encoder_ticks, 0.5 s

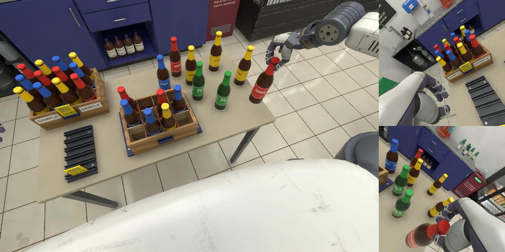R joints 72 94 -82 110 74 -46 22, 479 -480 308, 0 -1 -100, 100 1 0, 21, tips 16 27 124, 24 63 125, 6 63 125, -10 41 57, -22 41 52. L joints 53 83 -59 119 55 -62 53, 501 399 313, 0 0 -100, -98 -18 0, 13, tips 15 -33 125, 24 -61 126, 7 -61 126, -10 -40 66, -21 -39 59. Torso joints 811. Base. Head -20 61. Camera 112 -24 745, 46 -17 -87, -35 -94 0
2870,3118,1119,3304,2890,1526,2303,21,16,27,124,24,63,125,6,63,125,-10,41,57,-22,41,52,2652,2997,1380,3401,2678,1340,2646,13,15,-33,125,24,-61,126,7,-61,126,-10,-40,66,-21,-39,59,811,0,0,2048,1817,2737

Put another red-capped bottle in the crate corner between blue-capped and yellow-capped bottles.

2872,3028,1169,3423,2850,1447,2361,6,18,53,115,22,49,120,5,50,119,-10,44,55,-21,42,51,2651,2998,1380,3401,2678,1342,2646,13,15,-34,125,23,-60,126,7,-61,125,-10,-40,66,-21,-39,59,811,0,0,2048,1817,2736
